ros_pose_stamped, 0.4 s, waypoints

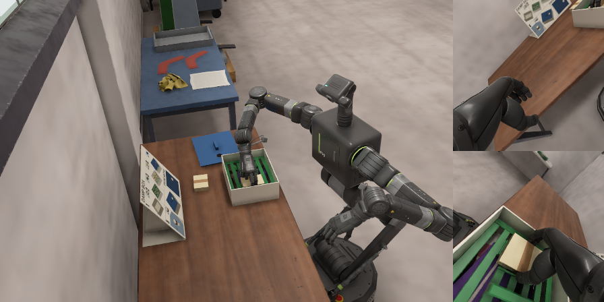R 372 -198 84, 0 0 -100, 25 97 0, 69, tips 15 5 125, 24 89 126, 6 90 125, -10 42 56, -22 42 51. L 309 388 214, 0 0 -100, -90 44 0, 40, tips 15 -19 125, 21 -74 125, 4 -75 125, -12 -75 121, -28 -76 109. Base. Camera 1015 1189 1356, -29 -76 -58, -91 40 -7
right_pose: {position: {x: 0.3724, y: -0.1980, z: 0.0841}, orientation: {x: -0.126, y: -0.992, z: -0.001, w: 0.001}}
right_gripper: {position: 0.0689}
right_thumb: {thumb_x: 0.0151, thumb_y: 0.0054, thumb_z: 0.1246}
right_index: {index_x: 0.0237, index_y: 0.0891, index_z: 0.1256}
right_middle: {middle_x: 0.0062, middle_y: 0.0895, middle_z: 0.1254}
right_ring: {ring_x: -0.0104, ring_y: 0.0420, ring_z: 0.0564}
right_little: {little_x: -0.0217, little_y: 0.0417, little_z: 0.0515}
left_pose: {position: {x: 0.3091, y: 0.3878, z: 0.2143}, orientation: {x: 0.530, y: -0.848, z: 0.001, w: 0.001}}
left_gripper: {position: 0.0404}
left_thumb: {thumb_x: 0.0148, thumb_y: -0.0191, thumb_z: 0.1247}
left_index: {index_x: 0.0213, index_y: -0.0744, index_z: 0.1253}
left_middle: {middle_x: 0.0040, middle_y: -0.0745, middle_z: 0.1250}
left_ring: {ring_x: -0.0123, ring_y: -0.0746, ring_z: 0.1214}
left_little: {little_x: -0.0278, little_y: -0.0764, little_z: 0.1087}
base: {forward: 0.0000, left: 0.0000, turn_left: 0.000}

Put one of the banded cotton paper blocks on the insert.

right_pose: {position: {x: 0.3720, y: -0.1980, z: 0.0977}, orientation: {x: -0.126, y: -0.992, z: -0.001, w: 0.000}}
right_gripper: {position: 0.0746}
right_thumb: {thumb_x: 0.0150, thumb_y: 0.0021, thumb_z: 0.1245}
right_index: {index_x: 0.0236, index_y: 0.0926, index_z: 0.1255}
right_middle: {middle_x: 0.0062, middle_y: 0.0930, middle_z: 0.1255}
right_ring: {ring_x: -0.0106, ring_y: 0.0422, ring_z: 0.0563}
right_little: {little_x: -0.0213, little_y: 0.0417, little_z: 0.0514}
left_gripper: {position: 0.0405}
left_middle: {middle_x: 0.0038, middle_y: -0.0751, middle_z: 0.1251}
left_little: {little_x: -0.0285, little_y: -0.0764, little_z: 0.1092}
base: {forward: 0.0000, left: -0.0002, turn_left: 0.000}
